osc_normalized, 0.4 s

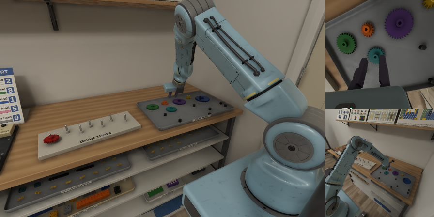R 679 -67 90, 41 -6 -91, -15 -99 -1, 28. Camera -67 413 455, 78 -42 -45, -47 -88 1

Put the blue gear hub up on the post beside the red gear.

[0.051, -0.710, -0.002, 0.005, 0.016, -0.364, 0.22]
